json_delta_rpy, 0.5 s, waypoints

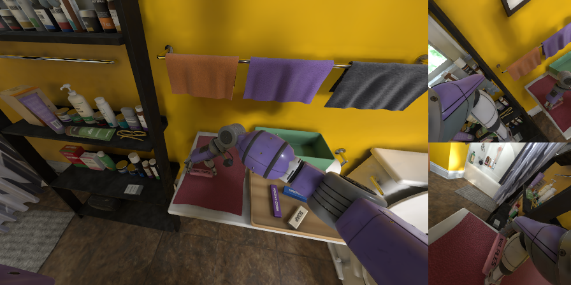R 492 115 45, -1 0 -100, 0 100 0, 92, tips 15 -6 125, 24 103 125, 6 100 126, -10 43 56. L 390 322 538, 0 0 -100, -100 0 0, 96, tips 15 12 123, 21 -106 124, 4 -106 125, -13 -107 122. Base. Head 9 45. Camera 174 13 533, 70 11 -70, 16 -99 0

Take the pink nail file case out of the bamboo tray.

{"right": {"position": {"x": 0.0, "y": 8.5, "z": -24.1}, "rotation": {"roll": 0.2, "pitch": -0.2, "yaw": 0.0}, "grip": 0.81, "thumb": {"thumb_x": 0.1, "thumb_y": 14.9, "thumb_z": 2.1}, "index": {"index_x": -0.9, "index_y": -6.9, "index_z": 2.0}, "middle": {"middle_x": -0.1, "middle_y": -6.6, "middle_z": 0.5}, "ring": {"ring_x": 0.0, "ring_y": 0.1, "ring_z": 0.0}}, "left": {"position": {"x": 0.1, "y": -0.1, "z": 0.0}}, "base": {"forward": 0.0, "left": -0.1, "turn_left": 0.0}, "head": {"pan": 0.1, "tilt": 0.0}}
